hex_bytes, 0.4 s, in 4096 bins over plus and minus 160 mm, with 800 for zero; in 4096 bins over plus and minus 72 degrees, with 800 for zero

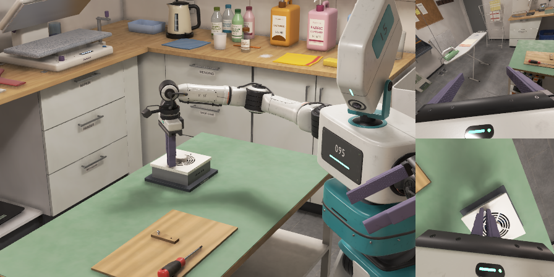R -135 911 2116, 0 100 0, -34 0 94, 8. L 277 567 1089, -88 46 -5, -1 9 100, 128. Base. Camera 993, 0 36 93, 100 1 0

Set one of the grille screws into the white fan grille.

8097FC801801809D7DFF3800800800800800800000800800800
